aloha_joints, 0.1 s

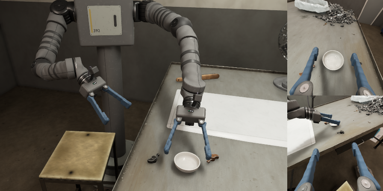R joints 49 14 -47 85 -146 61 -23, 693 72 953, 52 67 -53, 79 -62 0, 118. L joints 91 23 -144 42 -125 -10 79, 887 302 912, 83 -23 -50, -27 -96 0, 118. Camera 1461 124 1442, -88 6 -48, 7 100 0
[1.583, 0.397, -2.506, 0.734, -2.173, -0.180, 1.387, 0.95, 0.851, 0.252, -0.816, 1.482, -2.545, 1.064, -0.403, 0.95]

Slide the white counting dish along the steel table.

[1.543, 0.422, -2.403, 0.726, -2.177, -0.162, 1.293, 0.95, 0.851, 0.251, -0.817, 1.483, -2.546, 1.064, -0.403, 0.95]
